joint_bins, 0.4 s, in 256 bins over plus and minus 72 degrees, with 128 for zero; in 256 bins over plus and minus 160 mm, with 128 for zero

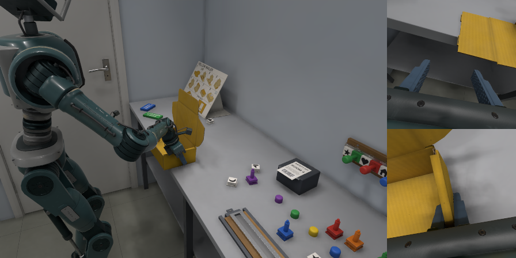R joints 46 33 -76 88 32 -66 -120, 511 -155 781, 40 -1 -92, 1 -100 2, 9. L joints 12 52 -77 108 -42 -59 -73, 372 239 756, 84 3 -54, 3 -100 -1, 75. Torso joints 457. Base. Camera 108 -1113 1456, 38 81 -44, 90 -43 0

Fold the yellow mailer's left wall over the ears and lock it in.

128 128 128 128 128 128 128 1 135 120 131 107 126 141 133 173 128 128 128 128
